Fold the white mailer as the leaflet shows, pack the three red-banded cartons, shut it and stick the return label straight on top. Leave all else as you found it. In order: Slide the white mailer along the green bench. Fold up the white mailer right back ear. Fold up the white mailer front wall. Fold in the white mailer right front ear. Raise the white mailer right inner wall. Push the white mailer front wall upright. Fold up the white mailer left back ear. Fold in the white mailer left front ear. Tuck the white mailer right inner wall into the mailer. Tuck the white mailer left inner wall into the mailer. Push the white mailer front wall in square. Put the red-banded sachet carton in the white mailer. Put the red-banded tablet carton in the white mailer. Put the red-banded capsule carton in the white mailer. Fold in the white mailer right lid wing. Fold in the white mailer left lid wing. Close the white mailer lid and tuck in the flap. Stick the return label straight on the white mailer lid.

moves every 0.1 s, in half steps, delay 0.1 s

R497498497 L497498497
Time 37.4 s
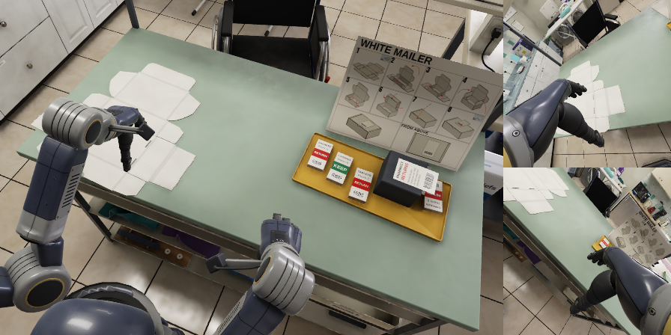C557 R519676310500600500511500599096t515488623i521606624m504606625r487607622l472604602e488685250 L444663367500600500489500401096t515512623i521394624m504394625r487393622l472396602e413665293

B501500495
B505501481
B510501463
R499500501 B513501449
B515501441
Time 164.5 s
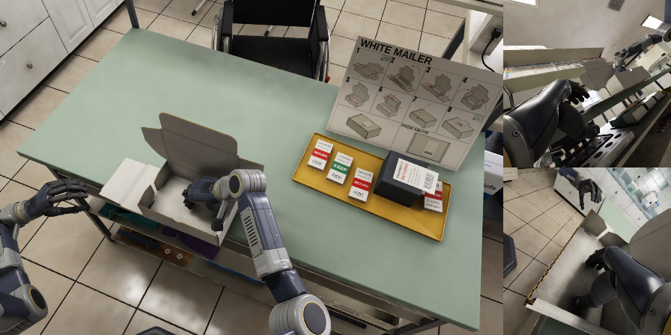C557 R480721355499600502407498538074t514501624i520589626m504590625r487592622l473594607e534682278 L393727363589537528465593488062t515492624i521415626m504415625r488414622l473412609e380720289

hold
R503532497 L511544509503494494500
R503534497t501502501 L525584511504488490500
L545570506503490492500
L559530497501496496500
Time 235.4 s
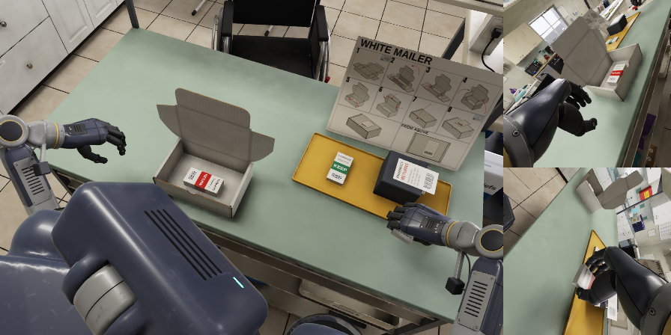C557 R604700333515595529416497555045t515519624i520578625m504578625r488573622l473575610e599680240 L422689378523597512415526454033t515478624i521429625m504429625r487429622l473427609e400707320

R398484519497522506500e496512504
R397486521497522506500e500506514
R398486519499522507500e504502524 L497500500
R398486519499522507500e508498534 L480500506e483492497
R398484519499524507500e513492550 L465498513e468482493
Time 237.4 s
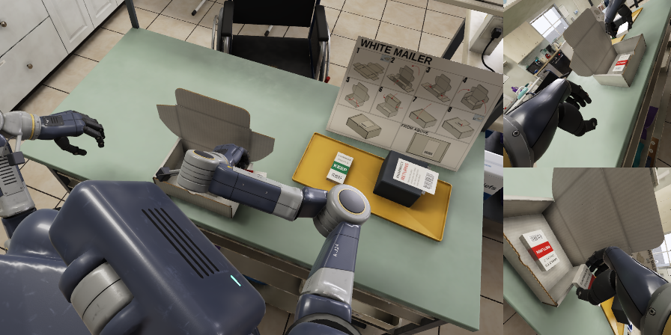C557 R497693367533594498509499600045t515519624i520578625m504578625r488573622l473575610e553661327 L407689384523597512415526454033t515478624i521429625m504429625r487429622l473427609e388699316

R411506543500530492500e361474511
R409514539500520494500
R415518534501510499500
R449514520
hold
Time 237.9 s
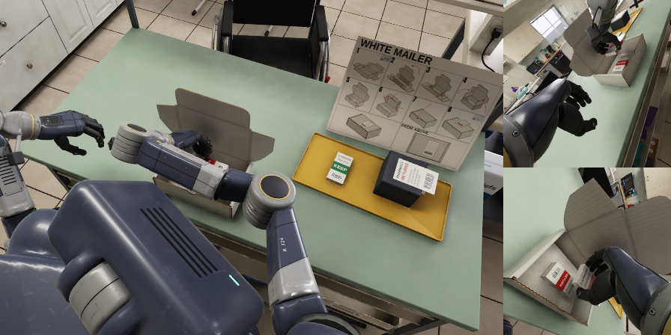C557 R471696379537592488532499595045t515519624i520578625m504578625r488573622l473575610e516656329 L407689384523597512415526454033t515478624i521429625m504429625r487429622l473427609e388699317

hold
hold
hold
hold
hold
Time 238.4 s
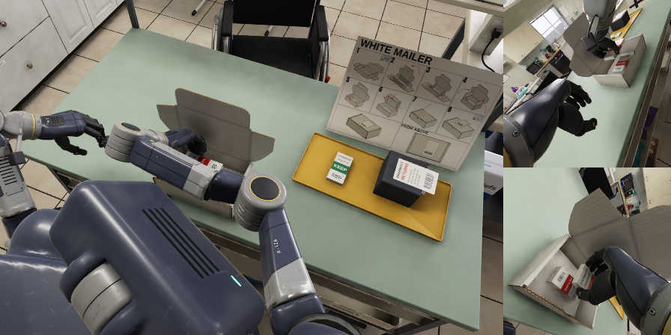C557 R470697380537592489532499595045t515519624i520578625m504578625r488573622l473575610e514656328 L408689384523597512415526454033t515478624i521429625m504429625r487429622l473427609e388699317

L500498497
L500498497
hold
Rt500519496
hold
R501516499
R503548497501498501500
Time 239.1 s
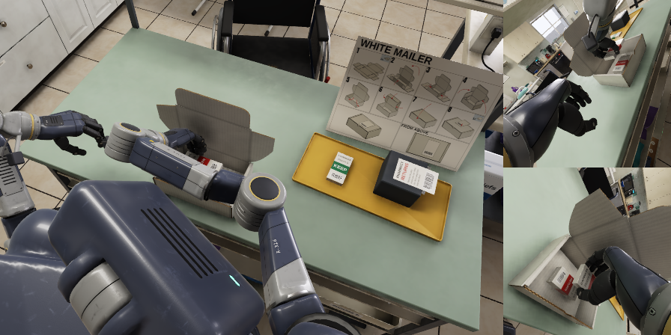C557 R470697380537592489532499595044t514519624i520578625m504578625r488573622l473575610e514656328 L407689384523597512415526454033t515478624i521429625m504429625r487429622l473427609e388699317

R503566497500498503500
R503562497500498503500
R503546497e504518496
R503530497
R503518497t501509498i500494499m500497499
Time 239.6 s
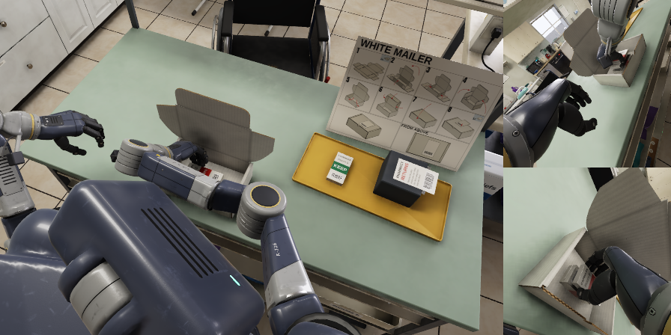C557 R470711380536593489530499595044t514519624i521578625m504578625r488573622l473575610e516663327 L407689384523597512415526454033t515478624i521429625m504429625r487429622l473427609e388699317

Rt500501500i500499500m500499500
Rt500499500i500502500m500502500r500502500l500502500
Rt500498500i500503500m500503500r500503500l500503500
Rt500497500i500504500m500504500r500505500l500505500
Rt500491500i500507500m500507500r500512500l500511500
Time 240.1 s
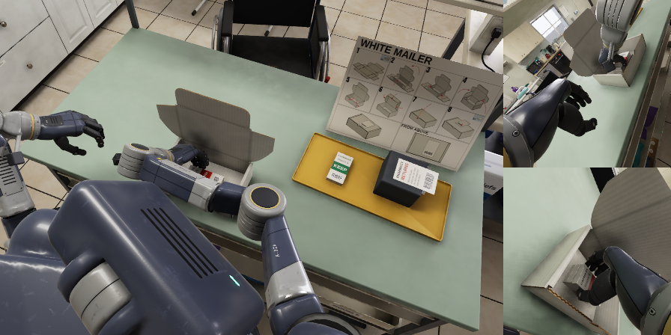C557 R470714380536593490530499595049t514516624i521581625m504580625r488574622l473577610e516664327 L407689384523597512415526454033t515478624i521429625m504429625r487429622l473427609e388699316

Rt501490500i500507500m500507500r500513500l500511500
Ri500504500r500509500
Rl500503499
hold
hold
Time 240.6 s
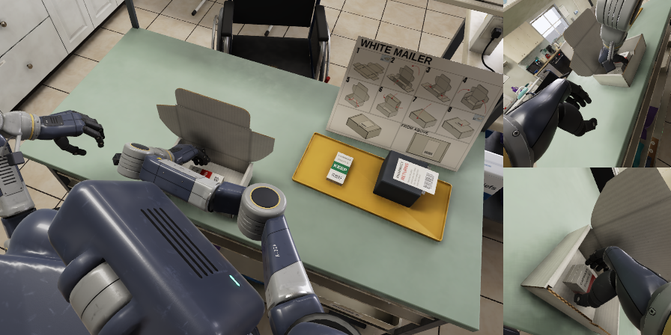C557 R470714380536593490530499595067t515506624i521588625m504588625r488588622l473588609e516664327 L407689384523597512415526454033t515478624i521429625m504429625r487429622l473427609e388699316

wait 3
R501498496
hold
hold
R500454494
R501412490
R516404482501500507500
R534422472503498514500e561476516
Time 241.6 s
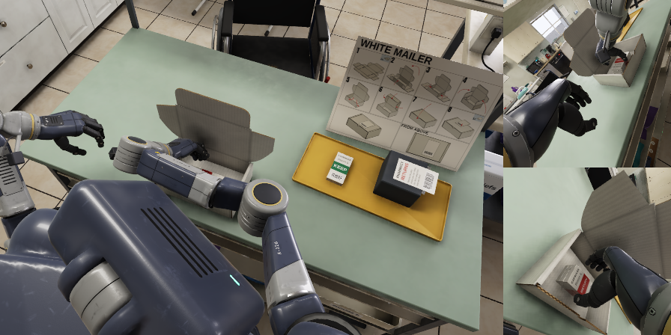C557 R470704379535593490530499595068t515506624i521588625m504588625r488588622l473588610e517660328 L407689384523597512415526454033t515478624i521429625m504429625r487429622l473427609e388699316

R561450462506498523500
R581476454507498530500 L508498497
R589488448508498534500 L538500487501504499500e500504486
R589488448508498534500e634534468 L569502479501510496500e509514480
R588488447507498535500e635524454 L582504475503512494500e523524489
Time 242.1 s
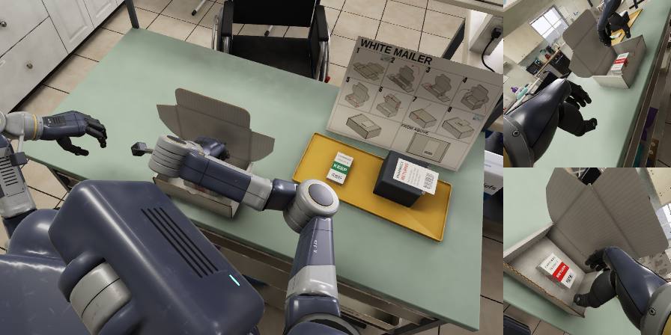C557 R486692369513599496528500596068t515506624i521588625m504588625r488588622l473588610e545664328 L411689383523596512415526455033t515478624i521429625m504429625r487429622l473427609e388700315

R588492447507498535500e635522437 L585504475504510493500e531528494
R589494448507498535500e629528417 L584504476501510493500
R585494452506498534500t500497500i500504500m500503500r500504500l499506498e612542400 L584504476501512493500
R567496476507498533500t500496500m500504500r500505500l499507498 L584504476503512494500
R548502503508498531500 L584504476503510494500
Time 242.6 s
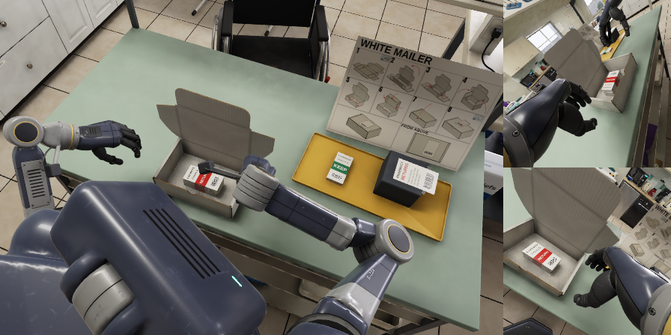C557 R509689356480598504526501597069t515505624i521589625m504589625r488589622l473589609e580672309 L434691377530595511412532465033t515478624i521429625m504429625r487429622l473427609e395706313

R542506517507498530500t500498500 L582506478503510492500
R541506519507498530500 L576506481501510493500
R542506517508498531500 L548502486501506496500
R542504517508498531500 L516498493501502499500
R541504519508498531500e495544435
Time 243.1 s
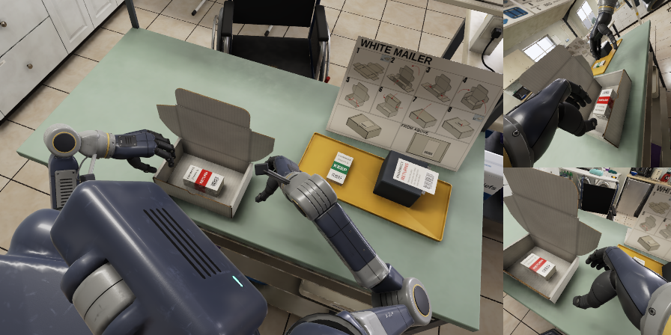C557 R520690360452587510523502597076t515501624i521592625m504592625r488593622l472594607e588688285 L454692372536593510411537473033t515478624i521429625m504429625r487429622l473427609e404711313

R540506517508498531500e490540442
R541508519508498531500e482538450
R541508519508498531500e478534460
R538506519508498531500e478530469
R535506516508500528500e477524477
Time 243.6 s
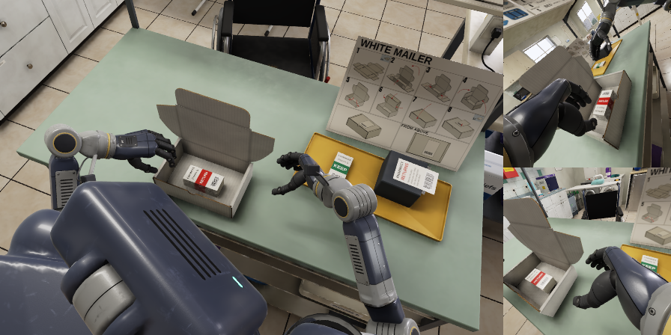C557 R530691366428568514521501598076t515501624i521592625m504592625r488593622l472594607e585699270 L454692372536593511411537474033t515478624i521429625m504429625r487429622l473427609e404711313

R523504509506500517500
hold
hold
hold
hold
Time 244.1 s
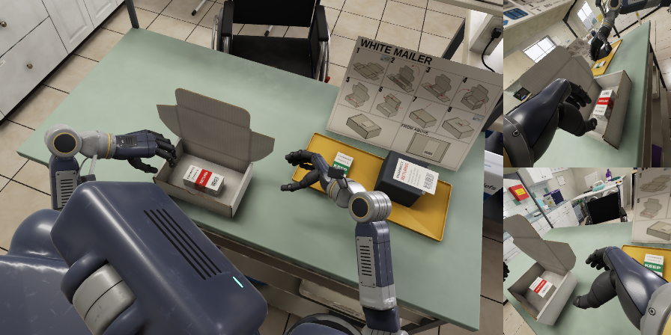C557 R535692369420557517520500598076t515501624i521592625m504592625r488593622l472594607e582703267 L454692372536593511411537474033t515478624i521429625m504429625r487429622l473427609e404711313

hold
R499500499
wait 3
Ri500501500
Rt500497500i500505500m500503500r500501500
Rt500492500i500508500m500507500r500505500l500502499
Rt500489499i500508500m500511500r500508500l500505498
Rt500490499i500508499m500511500r500508500l500508496
Ri500506499r500508500l500508496
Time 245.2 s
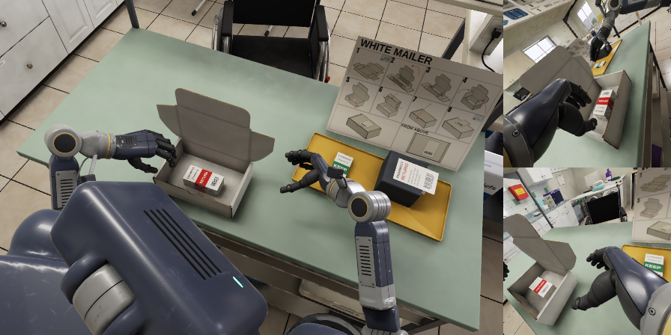C557 R535692369420557516520500598091t515493624i521600625m504599625r488598622l472597606e582703267 L454692372536593511411537474033t515478624i521429625m504429625r487429622l473427609e404711313

Rr500506500
hold
hold
Rt500513502i500492502m500492500r500491500l500494503 L537510494501504496500
Rt500517502i500488502m500488500r500488500l500491505 L571520492501506493500
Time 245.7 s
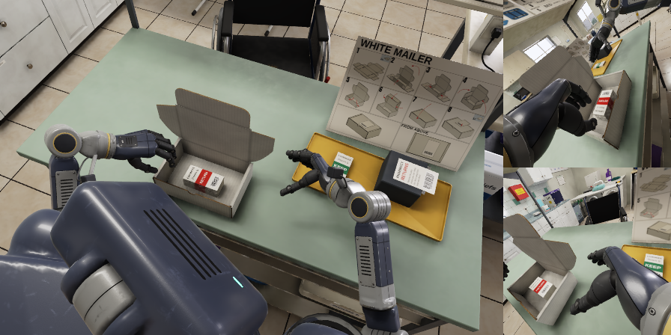C557 R535692369420557516520500598096t515488623i521606624m504606625r488607622l472604602e582703267 L454692372536593511411537474033t515478624i521429625m504429625r487429622l473427609e404711313

Rt500514501i500487501m500488500r500489500 L571532495503506494500e535520482
Rt500510500i500490500m500488500r500489500l500494503 L554542500503504494500e534520475
Rt500509499i500491499m500488500r500489500l500492503 L531552506
R497498497t500504500i500491500m500489500r500489500l500490502 L514556509
Rt500504500i500497500m500495500r500495500 L507552507
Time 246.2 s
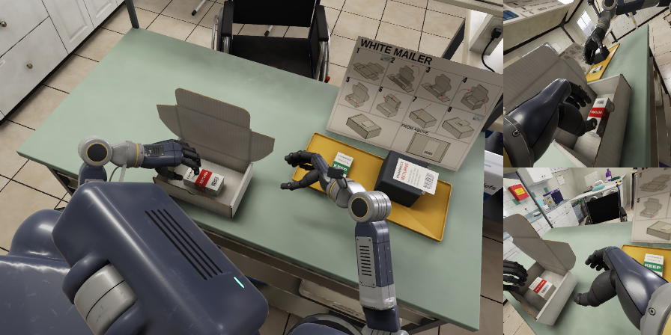C557 R535692369420557516520500598064t515508625i521588626m504587625r488588622l472592608e582703267 L470702372541591510412542478033t515478624i521429625m504429625r487429622l473427609e414716308

Rt500503500i500496500m500497500r500496500l500495500 L504546504
Rt500504500i500499500m500500499 L501536501
Rt500501500i500498500m500499500 L500526500
Rt500504500i500498500m500498500 L500514497
Rt501511499i500494500m500496500 L499506499
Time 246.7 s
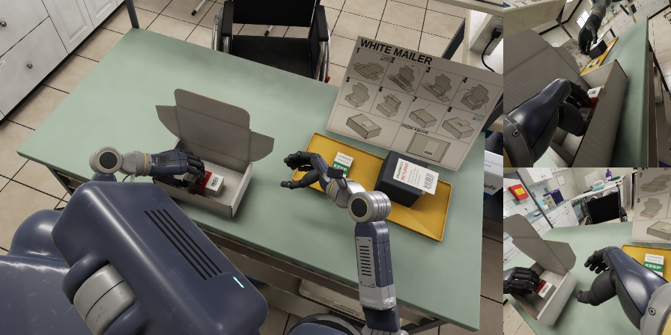C557 R535692369420557516520500598054t515513625i521582626m504581625r488581622l472583609e582703267 L471713374541590510412543478033t515477624i521429625m504429625r487429622l473427609e421719302

Rt500499500i500499500m501500500
Rt500496500m500501500 Lm500501501
hold
hold
L499506499t501500501
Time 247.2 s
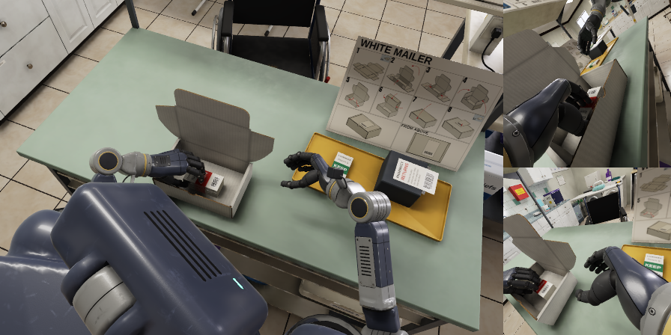C557 R535692369420557517520500598052t515514624i521580626m504580625r488581622l472583609e582703267 L471714374542590511412543478034t515477624i521429625m504428625r487429622l473427609e421719302

L499508499
L500510497m500502501
L500512497
hold
hold
R489500537 L500512500t500501499m500503501
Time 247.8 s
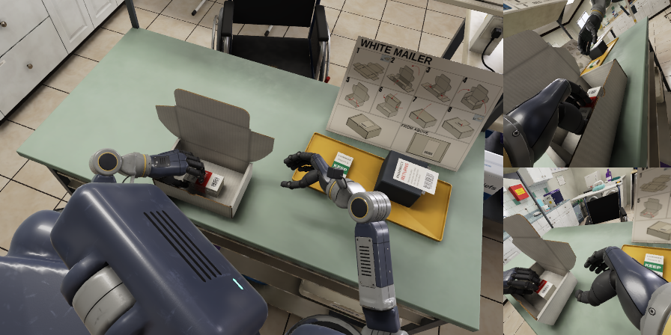C557 R535692369420557517520500598052t515514624i521580626m504580625r488581622l472583609e582703267 L471714374542590511413544478034t515477625i521429626m504428625r487429622l473427609e421719301

R476502569500498500500
R449508562
R432510531
R444504480500504500500e487514493 Lm500504502
R462500439500508500500e485528456
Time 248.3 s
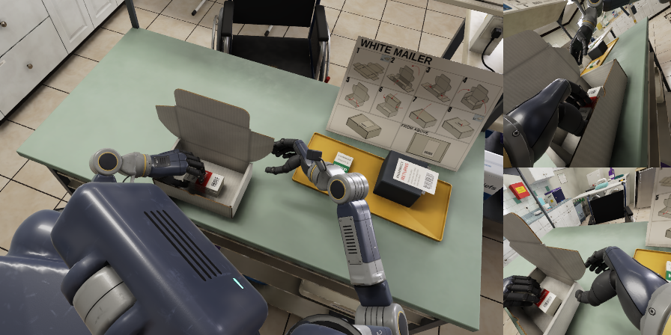C557 R523694380420557515519500598052t515513624i521580626m504580625r488581622l472583609e581700279 L471714374542590511413544479034t515477624i521429625m504428625r487429622l473427609e421719301

R458500429500512500500 L500512497
R439500442501518499500 Lm500504501
R437500464504526499500
R441500483507532499500i501496499
R446500494508534497500i502496499 Lt501500501m500504500
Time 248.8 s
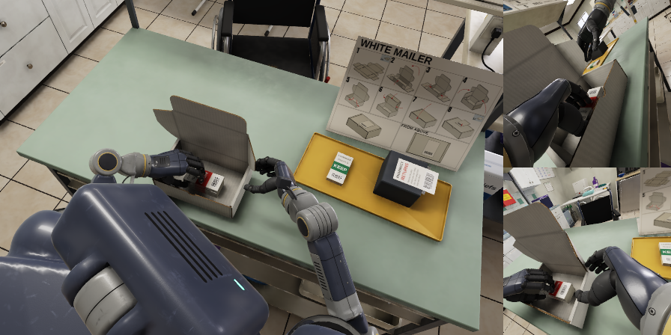C557 R511694366425557532538498593053t515513624i520583626m504580625r488581622l472583609e570710268 L471714374542590512413544479034t515478624i521429625m504428626r487429622l473427609e422719301

R448502501510534496500i502495499
R449502508509534494500 Lm500505500
R452504511509534494500i501496500 Lt501500500
R456506518509534494500 Lm501505500
R459506524506534494500
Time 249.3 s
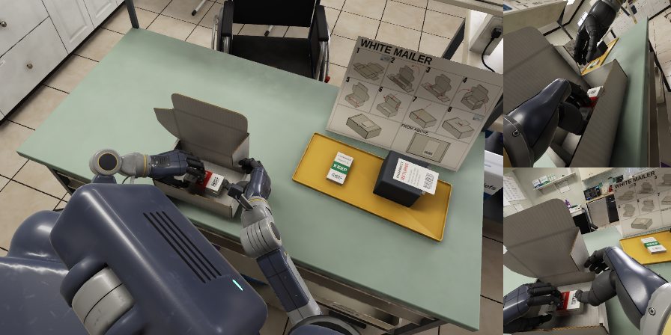C557 R500694369443556560566489574052t515513624i521579625m504580625r488581622l472583609e554717270 L471714374542590512413544479034t515478625i521429625m504428626r487429622l473427609e422719301

R460504528507534493500i501499501 Lm501506500
R466504531509534494500e474472585
R472504534509536494500
R477504537507534493500i500501500 Lm500506499
R484502541504530493500
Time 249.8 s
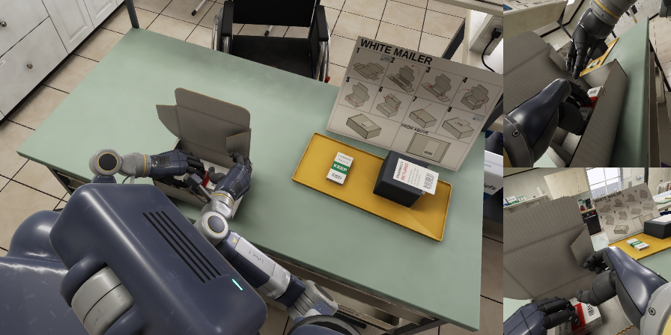C557 R493695378469553579586480547051t515513624i522578626m504580625r488581622l472583609e547711290 L471714374542590512413544478034t516477625i521429625m504428626r487429622l473427609e422719301

R494500540503522494500 Lt500500499m500507499
R498500524503512497500i500502500
hold
Ri499503500
Lm500508500
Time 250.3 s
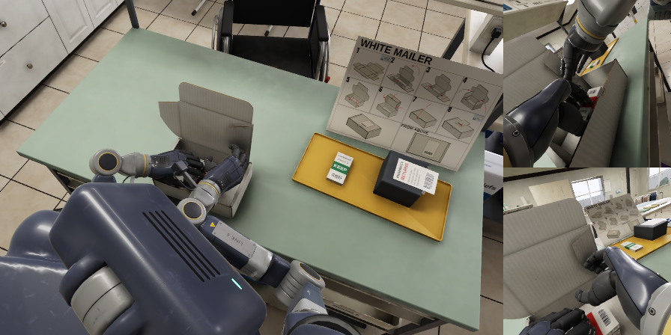C557 R492695384482552584591477534051t515513624i521579625m504580625r488581622l472583609e540706300 L471714374543590511413544479033t515476624i521429625m504428625r487429622l473427609e422719301

Lt500502501
R501500499499498501500i500503500
R504500487497486503500 Lm500508499
R507498476494472506500
R509496472493466507500i500502501e544524451 Lm500509499
R509496472494466506500e541522448
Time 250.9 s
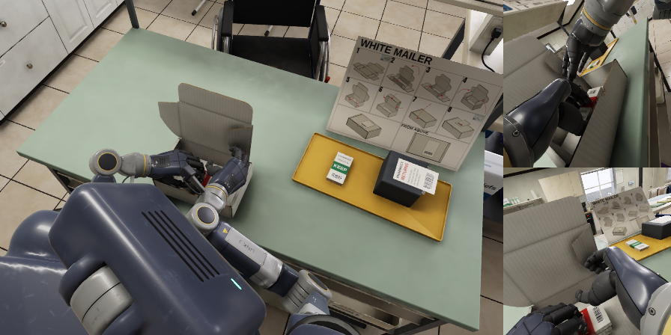C557 R492695381469554578586480547052t515513624i521581625m504580625r488581622l472583609e544709296 L471714374543590511413544479034t515478625i521429625m504428625r487429622l473427609e422719301

R510498470493466504500e536522442
R516498470491466506500e529520438
R521496470491466506500e526518435 Lm501509499
R527496470493466504500i501500499e523516438 Lt500499500
R531496466493466504500e520512438
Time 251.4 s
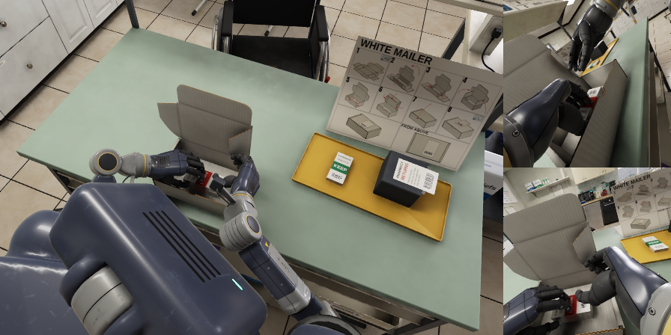C557 R496694372444557560567489574053t515513624i521582626m504580625r488581622l472583609e553714280 L471714374543590512413544479034t515478625i521429625m504428625r487429622l473427609e422719301

R534496458493466504500i501500499e517510438 Lt500499499
R531492441494470503500i500499500e502512434
R524488428494472500500t500504500i499496500m500496500r500496500l500496500 L499514499m500509499
R513488442497474489500t500505500i499490500m500495500r500495500l500490500 Lt500501501
R502494465500476477500t500505500i500495500m500495500r500495500l500495500 Lt500501501
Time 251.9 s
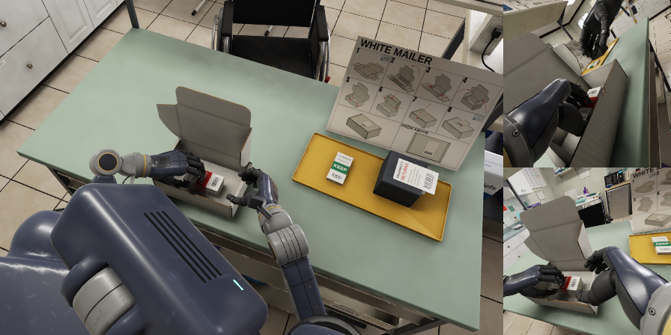C557 R503692357428558539543493590048t515515624i521579625m504578625r488578622l473581609e554718262 L471714374543590512413544479032t515476624i521429625m504429625r487429622l473427609e422719301

R499498482502478473500t500504500i500495500m500495500r500495500l500496500
R497498489503478472500t500504500i500497500m500496500r500495500l500498500
R497498492503478472500t500504500r500497500
R496498493503478472500t500505499i500498500 Lm501510499
R497498494504480473500t500502500
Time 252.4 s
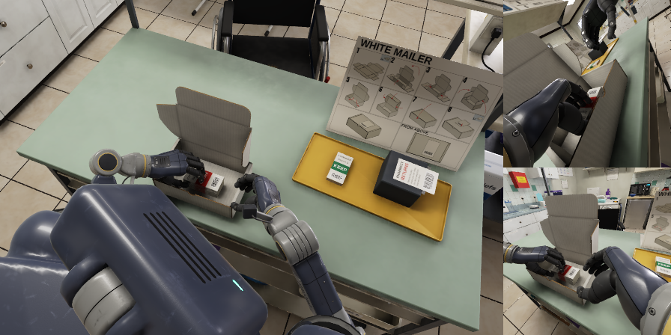C557 R503692351439575526520483596035t515522624i521571625m504572625r488572622l473574609e566713267 L471714374543590512413544479034t515478625i521429625m504428625r487429622l473427609e422719301

R494496494504480473500t500506499i500497500m500498500e544464538
R494496494503480472500t500499500i500501500m500499500
R496496496504480473500i500501500
R497496497504488484500m500501500
R499498499501496496500
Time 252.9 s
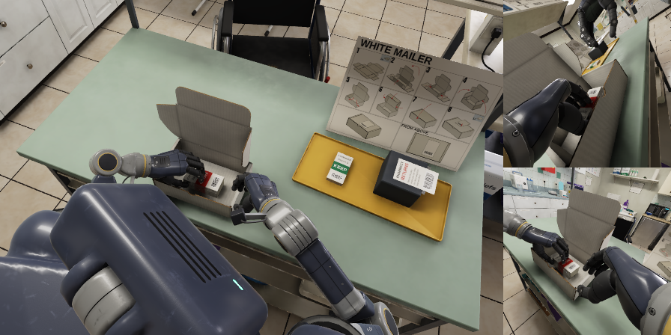C557 R503691350455587520496476597032t515523624i521571625m504570625r488572622l473574609e577703278 L471714374543590512413544479034t515478625i521429625m504429625r487429622l473427609e422719301

hold
Lm500510498
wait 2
L499512499
hold
R497502500 L499514499m500509499
hold
R500500500
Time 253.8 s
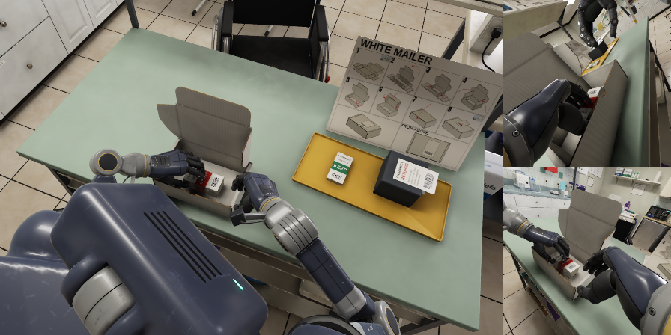C557 R503692350455587519496476597033t515523624i521571625m504571625r488572622l473574609e577703279 L471714374543590512413544479033t515478625i521429625m504429625r487429622l473427609e422719301

hold
L497492497
L496454496
L492422494496500501500m500504499
L484412496494498500500m500494501
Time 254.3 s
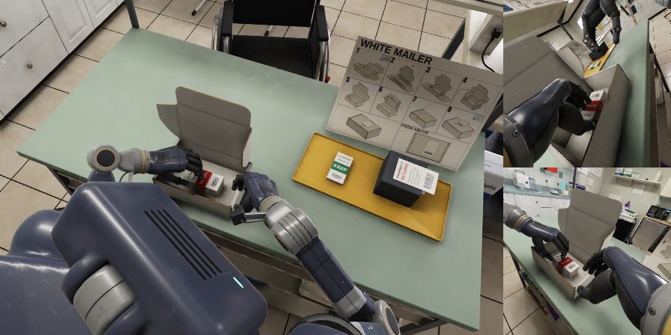C557 R503692350455587519496476597033t515523624i521571625m504571625r488572622l473574609e577703279 L471707373541590510412543478029t515478625i521429625m504437624r487429622l473427609e419718304

L470428501489494497500m500492501
L450458513479490496500
R489502506503494494500 L439480521473486493500e460478520
R469506520511484486500 L436490524473486493500m500499500
R455508528520478480500 L433490524472486494500
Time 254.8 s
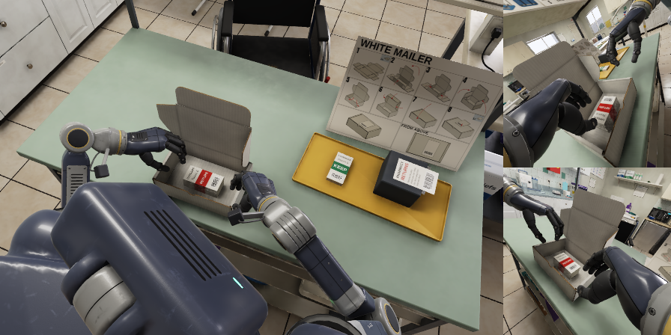C557 R501692351457588520492475596033t515523624i521571625m504571625r488572622l473574609e577702280 L459694376545590498416541463033t515478625i521429625m504430625r487429622l473427609e406712315

R453508530520476480500 L433490524472486494500
R453508530520476480500e500474545 L435490522473486493500
R453508530521476479500e497472545 L436490521472486494500
R455510531521476479500e493474544 L446494525473486496500t500507500i500492500m500492500r500492500l500492500
R456512532520476480500 L465500532473486496500t500509500i500490500m500490500r500490500l500491500
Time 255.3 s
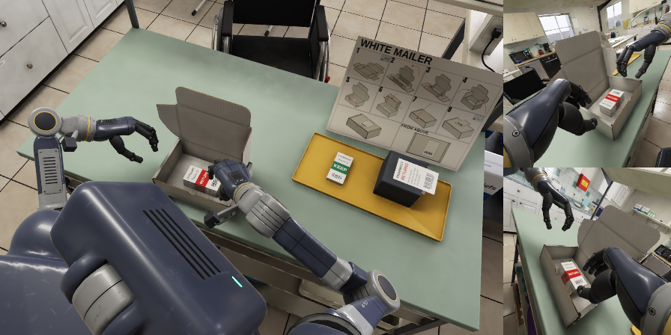C557 R488695361470591528464462585033t515523624i521571625m504571625r488572622l473574609e576696292 L441691382551584481425533442034t515478625i521429625m504429625r487428622l473427609e398706319

R465526530516480485500 L479506538472486494500l500492500
R479548527510488490500 L484506541472486494500i500497500m500497500
R491562523506494494500 L484506541472486494500
R499564516 L484506541472486494500
R503556508 L481506541472484494500
